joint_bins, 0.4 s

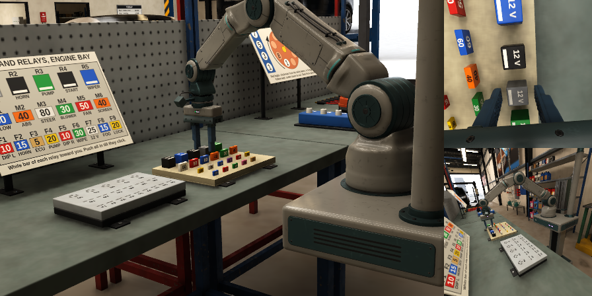R joints 13 51 -5 74 5 57 -107, 664 -169 899, -1 0 -100, 100 -2 -1, 44. Torso joints 525. Base. Camera -342 1062 1247, 59 -78 -22, -80 -60 -4

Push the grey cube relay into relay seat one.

128 130 128 128 128 126 128 103 128 128 128 128
